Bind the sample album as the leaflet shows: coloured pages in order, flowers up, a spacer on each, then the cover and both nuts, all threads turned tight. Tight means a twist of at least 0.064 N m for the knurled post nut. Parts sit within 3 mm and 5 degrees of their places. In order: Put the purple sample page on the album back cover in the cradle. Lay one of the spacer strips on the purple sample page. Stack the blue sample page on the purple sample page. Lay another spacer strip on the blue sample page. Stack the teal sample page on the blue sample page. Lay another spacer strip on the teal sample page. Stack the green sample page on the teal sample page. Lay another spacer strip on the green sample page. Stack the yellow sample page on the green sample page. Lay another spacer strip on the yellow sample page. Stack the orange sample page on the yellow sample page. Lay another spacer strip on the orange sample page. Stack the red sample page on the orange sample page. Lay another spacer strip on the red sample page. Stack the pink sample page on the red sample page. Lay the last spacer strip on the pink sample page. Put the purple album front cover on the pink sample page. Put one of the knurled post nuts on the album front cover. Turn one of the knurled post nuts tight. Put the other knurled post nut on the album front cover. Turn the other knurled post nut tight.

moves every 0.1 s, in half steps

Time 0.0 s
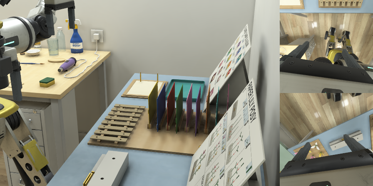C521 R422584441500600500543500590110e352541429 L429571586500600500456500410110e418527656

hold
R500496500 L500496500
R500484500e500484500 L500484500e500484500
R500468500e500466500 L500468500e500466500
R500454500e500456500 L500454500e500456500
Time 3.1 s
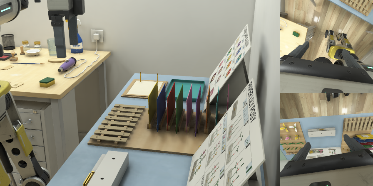C521 R460559474500600500503500600110e397515433 L407546609500600500497500400110e372502668

B495500582
B495500581
B495500578
B496500575
B496499570
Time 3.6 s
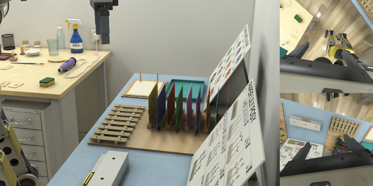C521 R476559505500600500474500597110e429515448 L387546619500600500526500403110e336502665

B497499565
B497500557
B497500549
R500500500 B498500540
R500500497 B499500531
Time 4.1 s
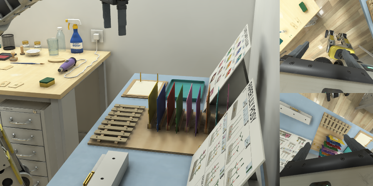C521 R482559526500600500456500590110e447515463 L373546621500600500543500410110e312502657

B499500521
B499500510
R499500499 L500500500 B505500503
B518500502
R503502500 L506500503 B533500506
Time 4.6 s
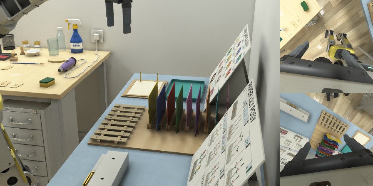C521 R486558531500600500453500589110e453516467 L374546623501600500546500411110e310502656

B546500509
B555501511
B559501511
L500500500 B557501510
B550500509
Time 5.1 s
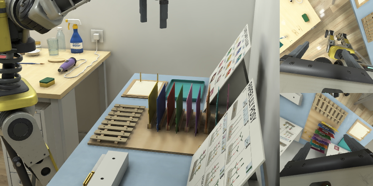C521 R513559551500600500450500587110e481516484 L399546639500600500550500413110e332502667

B539500507
B525500505
hold
B501500495
B500500485
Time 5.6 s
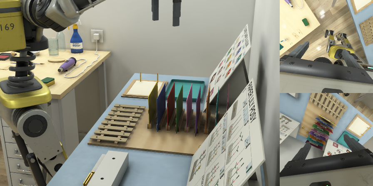C521 R521559555500600500450500587110e492516491 L406546643500600500550500413110e341502673

B503500474
B506500465
R501500499 L503500500 B507500456
B508499447
B509499439
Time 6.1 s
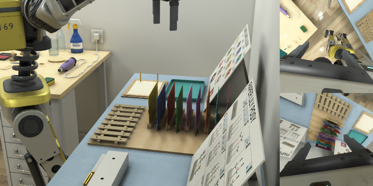C521 R519559537500600500464500593110e482516479 L420546642500600500535500407110e358502681

B511500433
B511500428
R500500500 B511499424
B512499421
L501500499 B512499419
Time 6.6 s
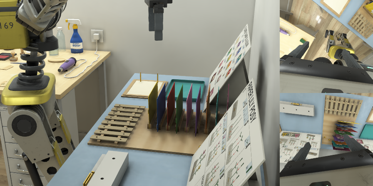C521 R510559507500600500491500600110e459516463 L443545636500600500508500400110e394502690

R500500500 B512499418
B512499419
B512499422
B511499425
B510499430
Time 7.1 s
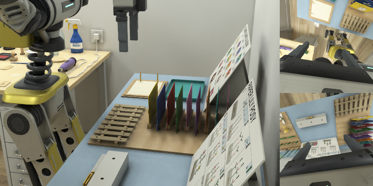C521 R492559480500600500521500598110e429516452 L466546622500600500479500402110e434502689

B509500435
B508500443
R501500501 B507500450
L499500501 B506500459
B505500468
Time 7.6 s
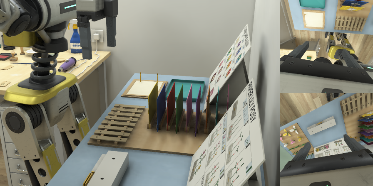C521 R476559466500600500539500592110e408516450 L477546611500600500461500408110e460502681

B504500478
R501500501 B502500489
hold
L499500501
hold
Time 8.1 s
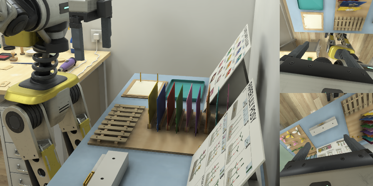C521 R474559464500600500541500591110e404516450 L479546609500600500458500409110e466502679

hold
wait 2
L503498500497498500500
L510494499493492501500
L516492499487488501500
L521488499484484501500
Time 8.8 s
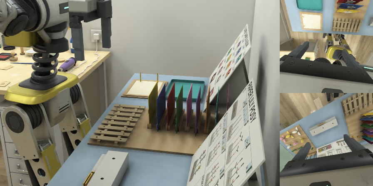C521 R474559464500600500541500591110e404516450 L480545608499600495463495407110e466505681

L528486497480478503500
L537484497476474507500e510540521
L542484500472470508500
L549482502470466510500
L555486502469464514500
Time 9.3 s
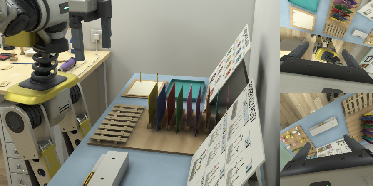C521 R474559464500600500541500591110e404516450 L490540608497596471488471405110e471517686

L562490503469462520500e531566514
L566496502470462524500e535570510
L571504498470462527500e544574502
L576512492473464532500e555578493
L579522481477466537500e561576482
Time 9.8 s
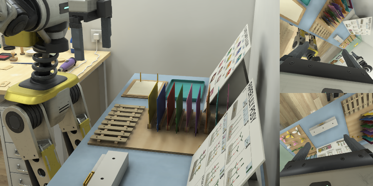C521 R474559464500600500541500591110e404516450 L509540608490582444529448420110e482537688

Re501498501 L579532469481468541500e567572471
L575540457488470542500e572568459
L571544441494474542500e577558447
L563552427503478542500e577548435
L556556414510480541500e574532430
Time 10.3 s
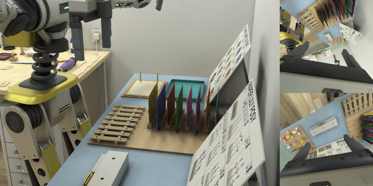C521 R474559464500600500541500591110e404515450 L528551595476570433567462436110e502554675

L544558403517482537500e571520421
L533560397522484531500e568512413
L523558395530486524500e563500407
L516558397535486519500e557488401
L510554402538486513500e549478401
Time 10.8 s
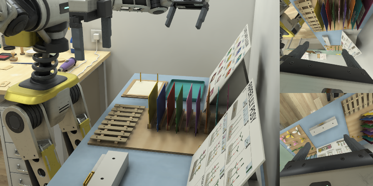C521 R474559464500600500541500591110e404515450 L536567568464577447582498442110e519555651

L507552411541484504500e537472407
L506548421541482496500e529468410
L506542432538482490500e522462414
L509536443537484486500e515460421
Re500504500 L512530452534484483500e507458428
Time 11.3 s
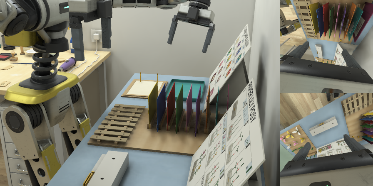C521 R474559464500600500541500591110e404515450 L538579547473593474590514458110e527546627

L513524462531484480500e502460434
L516518470527484479500e497462443
L517512477521486479500e496466450
L517506483517488480500e495470460
L514502486514490483500
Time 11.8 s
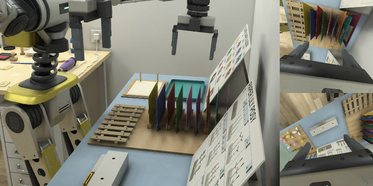C521 R474559464500600500541500591110e404516450 L542583540492600494596506473110e526537612

L511502492511492486500
L509502494507496490500
L506500497504498496500
hold
hold
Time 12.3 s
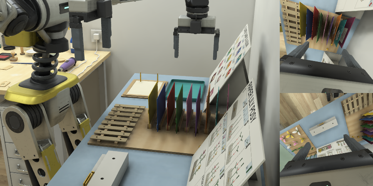C521 R474559464500600500541500591110e404516450 L544584538500600500597500478110e525535607

R501504507504504501460 L499508499499500499460
R504510513510506504460 L500520500499500499460
R507514518513508507460 L503540500500500500460
R508518523516510507460 L506556500500500500460
R510524530521516510463 L508574497499500501466
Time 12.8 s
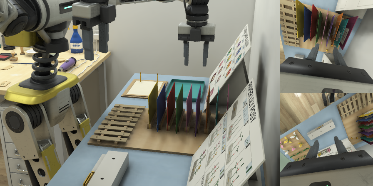C521 R475562468496600509547494588036e407516450 L545591538500600500597500478032e526539608

R511528537527518513500 L511584497
R514530542528520514500 L511578497500500500500
R515530544528520514500 L511564497
R515530544528520514500 L507544499
R515530541531522514500 L504528499
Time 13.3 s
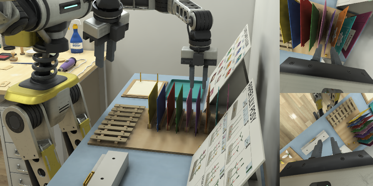C521 R479569479487593535563481575028e414519450 L547609537500600500597500478028e526548606

R515530541531522514500e523516497 L503512500
R517528543528520514500e521514499
R517528543528520514500e523520497
R517528543530522513500e518524496 L500500500
R517528540530522513500
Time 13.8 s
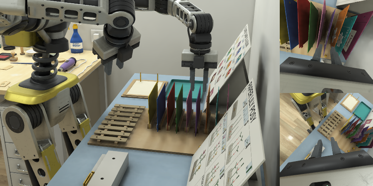C521 R483577490485577562580472554028e420524449 L548611537500600500597500478028e526549606

R517528540531520514500
R518528541530520516500
R518526541528520514500
R520526540530522513500
R521526538530522513500
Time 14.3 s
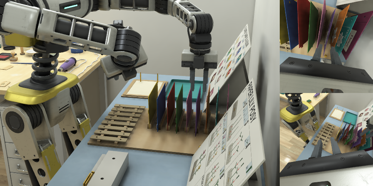C521 R488584501490556582591472530028e425533448 L548611537500600500597500478028e526549606

R520526537528522514500e513532499
R518526538528520514500e514532500
R520526540530520513500e511538500
R521528538531522514500e513540501
R521526535530522516500e513542501
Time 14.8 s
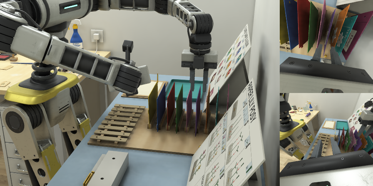C521 R494592511502530595598481504028e429542448 L548611537500600500597500478028e526549606

R521526535528520514500
R521526535528520514500
R521526533527520513500
R518520527523518511500
R513516521517514509500
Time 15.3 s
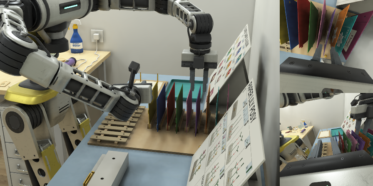C521 R499598520517507598599495484028e432555449 L548611537500600500597500478028e526549606

R510512516514510506500
R508510511511508506500
R504506507
R500502503503502500500
hold
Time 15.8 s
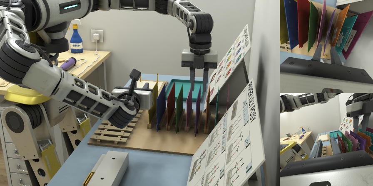C521 R501600523522500597597500478028e432559450 L548611537500600500597500478028e526549606

R500500500500500500500
hold
hold
hold
L500508500
L500520500
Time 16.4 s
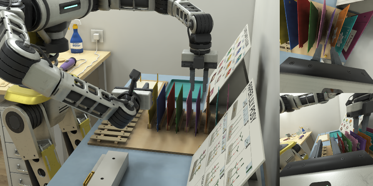C521 R501600523522500597597500478028e432559450 L548612537500600500597500478028e526549606

L500536500
L500546500
L500542500
L500528500
hold
